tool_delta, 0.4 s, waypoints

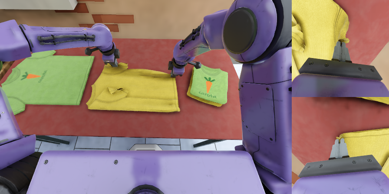R 159 545 440, 0 97 23, -2 23 -97, 4. L -175 502 478, 0 97 23, 2 -23 97, 4. Base. Head 0 62. Camera 588, 0 88 47, 100 0 0

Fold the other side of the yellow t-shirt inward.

R500515485517501500499 L500458463484500500500 B500500500 E499500
